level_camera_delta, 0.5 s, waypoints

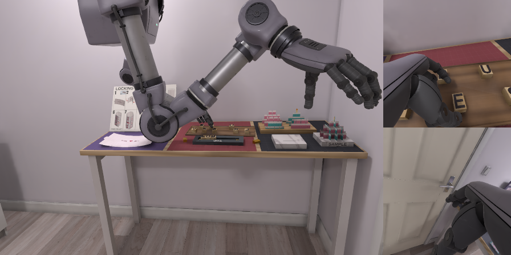R 277 108 479, 32 95 -2, 62 -23 -75, 96, tips 15 -12 123, 26 105 124, 5 106 125, -16 106 122, -40 102 103. L 87 408 1375, 49 87 -8, -2 -7 -100, 38, tips 15 -9 124, 24 -82 125, 5 -43 74, -11 -40 66, -27 -38 59. Base. Camera 462, -2 29 96, 100 6 0

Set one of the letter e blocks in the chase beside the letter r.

R500500500 L515524497501500500477t500483500i499513500m500500500r500500500l500500500 B500500500
